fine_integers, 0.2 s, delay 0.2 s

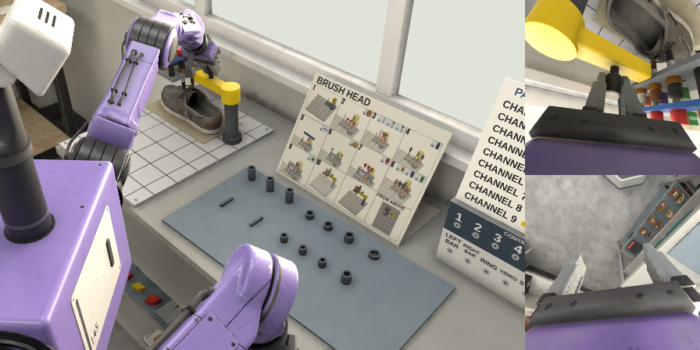R 379 -188 334, 0 0 -100, 0 100 0, 94. L 199 927 219, 22 53 -82, -93 38 0, 24. Base. Camera 398 -590 1001, -3 79 -61, 100 3 0
37929,-18814,33383,-23,31399,-7,9400,19854,92729,21919,-14515,21581,4547,2371,0,0,0

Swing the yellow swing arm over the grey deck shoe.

37991,-18852,33343,-27,31410,10,9400,20078,92696,22014,-14723,21395,4617,4549,6,0,-5
